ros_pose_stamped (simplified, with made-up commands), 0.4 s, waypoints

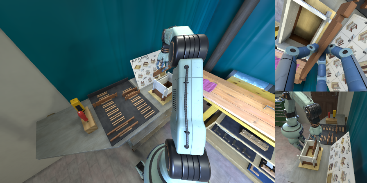R 450 -384 255, -2 0 -100, 100 0 -2, 3, tips 0 -14 145, 6 5 143, -4 5 144. Base. Head -36 47. Camera 36 163 691, 55 -40 -73, -59 -81 0
pose: {position: {x: 0.4500, y: -0.3836, z: 0.2552}, orientation: {x: -0.706, y: -0.708, z: 0.006, w: 0.005}}
gripper: {position: 0.0026}
thumb: {thumb_x: 0.0000, thumb_y: -0.0137, thumb_z: 0.1447}
index: {index_x: 0.0057, index_y: 0.0051, index_z: 0.1433}
middle: {middle_x: -0.0042, middle_y: 0.0052, middle_z: 0.1435}
base: {forward: 0.0000, left: 0.0000, turn_left: 0.000}
head: {pan: -0.629, tilt: 0.821}

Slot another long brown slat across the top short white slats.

pose: {position: {x: 0.4449, y: -0.4011, z: 0.2488}, orientation: {x: -0.706, y: -0.708, z: 0.010, w: -0.001}}
gripper: {position: 0.0271}
thumb: {thumb_x: 0.0000, thumb_y: 0.0129, thumb_z: 0.1278}
index: {index_x: -0.0213, index_y: -0.0125, index_z: 0.1172}
middle: {middle_x: 0.0238, middle_y: -0.0138, middle_z: 0.1165}
base: {forward: -0.0002, left: 0.0001, turn_left: 0.000}
